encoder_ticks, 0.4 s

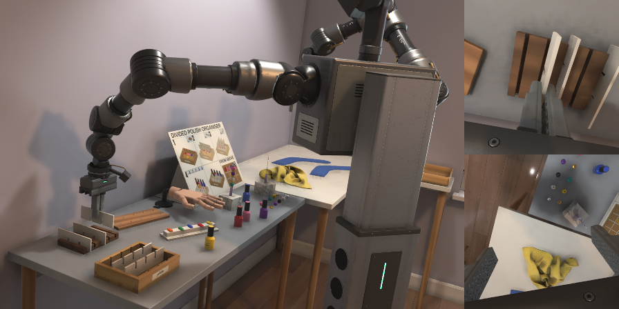R joints 136 2 -137 100 -38 38 -158, 516 -82 387, 0 0 -100, 26 97 0, 110. L joints 14 93 -59 79 -45 10 124, 239 740 80, 0 1 -100, -67 74 0, 3. Torso joints 778. Base. Camera -1186 908 628, 90 -37 -23, -35 -93 10
3594,2067,492,3187,1611,2486,249,110,2203,3107,1372,2948,1536,2166,3455,3,778,0,0,2048

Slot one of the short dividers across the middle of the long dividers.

3594,2067,492,3187,1611,2485,249,110,2198,3264,1228,3138,1683,2186,3538,0,777,0,0,2048
